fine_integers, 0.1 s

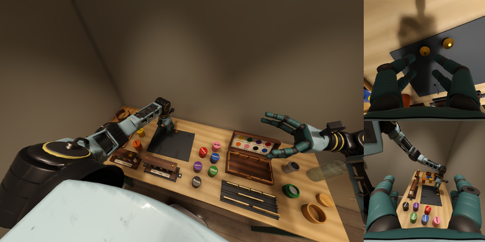R 446 -113 410, -26 96 -12, 95 28 15, 112, tips 19 -66 131, 19 66 131, -19 66 131, -19 -66 131. L 508 361 60, 0 0 -100, -13 -99 0, 33, tips 19 25 131, 19 -24 131, -19 -25 131, -19 25 131. Base. Camera 122 36 748, 56 30 -78, 47 -88 0
44637,-11271,40993,-9934,-15182,-10679,11170,1857,-6584,13116,1857,6571,13121,-1857,6571,13121,-1857,-6568,13122,50830,36142,6010,-31306,2055,1,3317,1857,2493,13135,1857,-2444,13101,-1857,-2487,13109,-1857,2470,13090,0,0,0

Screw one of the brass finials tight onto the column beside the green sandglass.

44632,-11284,40998,-9939,-15179,-10673,11170,1857,-6583,13116,1857,6567,13123,-1857,6567,13122,-1857,-6567,13122,50901,36055,3754,-31310,2067,-3,3351,1857,2486,13121,1857,-2473,13107,-1857,-2466,13140,-1857,2507,13097,-9,9,-1
